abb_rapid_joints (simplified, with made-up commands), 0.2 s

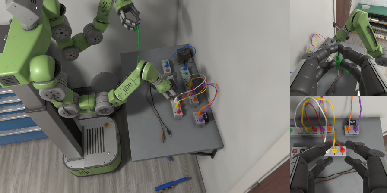R joints 0 6 60 75 49 -134 140, 633 -194 215, 57 0 -82, 0 -100 0, 25, tips 18 -21 147, 18 20 147, -18 20 147, -18 -20 147. L joints 16 -1 97 59 128 -141 118, 482 77 455, 35 -84 -42, -92 -39 -1, 0, tips 18 3 147, 18 -6 147, -18 -11 145, -18 11 145. Torso joints 678. Base. Camera 440 -899 1246, 3 56 -82, 99 -14 -6
T_ROB_R: MoveAbsJ [-0.5,5.8,59.7,74.9,49.1,-133.5,139.7], v10, fine, tool0;
T_ROB_R: g_MoveTo 24.8;
T_ROB_R: Set_thumb [18.5,-20.5,147.1];
T_ROB_R: Set_index [18.4,20.3,146.6];
T_ROB_R: Set_middle [-18.4,20.2,146.7];
T_ROB_R: Set_ring [-18.4,-20.1,146.7];
T_ROB_L: MoveAbsJ [15.9,-0.5,96.7,59.1,127.9,-141.4,118.2], v10, fine, tool0;
T_ROB_L: g_MoveTo 0.0;
T_ROB_L: Set_thumb [18.1,3.0,147.2];
T_ROB_L: Set_index [18.4,-6.4,146.7];
T_ROB_L: Set_middle [-18.4,-11.1,145.1];
T_ROB_L: Set_ring [-18.4,10.9,144.9];
Set_torso [678.4];
Set_base [0.0,0.0,0.0];

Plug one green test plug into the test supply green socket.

T_ROB_R: MoveAbsJ [-0.4,5.8,59.7,74.9,49.1,-133.5,139.7], v10, fine, tool0;
T_ROB_R: g_MoveTo 24.6;
T_ROB_R: Set_index [18.4,20.4,146.5];
T_ROB_R: Set_middle [-18.4,19.8,146.6];
T_ROB_R: Set_ring [-18.4,-19.9,146.8];
T_ROB_L: MoveAbsJ [10.4,-6.0,96.6,67.8,126.2,-141.1,121.9], v300, fine, tool0;
T_ROB_L: Set_thumb [18.4,-22.1,131.1];
T_ROB_L: Set_index [18.4,28.2,123.7];
T_ROB_L: Set_middle [-18.4,18.9,127.8];
T_ROB_L: Set_ring [-18.4,-18.7,127.7];
Set_base [0.0,0.1,0.0];
